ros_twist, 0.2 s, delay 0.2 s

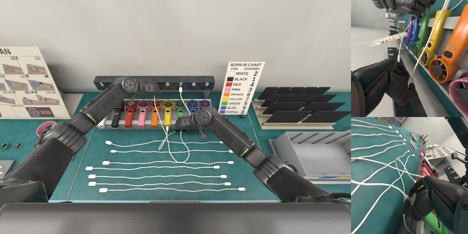R 475 -27 46, 16 6 -99, 4 100 7, 2, tips 16 28 91, 16 48 91, 5 37 53, -8 36 46, -19 35 42. L 662 111 143, 66 -1 -75, 3 100 1, 5, tips 16 -26 90, 16 -51 92, 6 -38 53, -8 -36 47, -18 -36 43. Base. Head 0 56. Camera 126 0 695, 56 0 -83, 0 -100 0

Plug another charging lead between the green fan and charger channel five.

right_twist: {linear: {x: 0.000, y: 0.000, z: 0.000}, angular: {x: 0.00, y: 0.00, z: 0.00}}
right_gripper: {position: 0.000}
right_thumb: {thumb_x: 0.000, thumb_y: 0.000, thumb_z: 0.000}
right_index: {index_x: 0.000, index_y: 0.000, index_z: 0.000}
right_middle: {middle_x: 0.000, middle_y: 0.000, middle_z: 0.000}
right_ring: {ring_x: 0.000, ring_y: 0.000, ring_z: 0.000}
right_little: {little_x: 0.000, little_y: 0.000, little_z: 0.000}
left_twist: {linear: {x: 0.000, y: 0.000, z: 0.000}, angular: {x: 0.00, y: 0.00, z: 0.00}}
left_gripper: {position: 0.000}
left_thumb: {thumb_x: 0.000, thumb_y: 0.000, thumb_z: 0.000}
left_index: {index_x: 0.000, index_y: 0.000, index_z: 0.000}
left_middle: {middle_x: 0.000, middle_y: 0.000, middle_z: 0.000}
left_ring: {ring_x: 0.000, ring_y: 0.000, ring_z: 0.000}
left_little: {little_x: 0.000, little_y: 0.000, little_z: 0.000}
cmd_vel: {linear: {x: 0.000, y: 0.000}, angular: {z: 0.00}}
head: {pan: 0.00, tilt: 0.00}
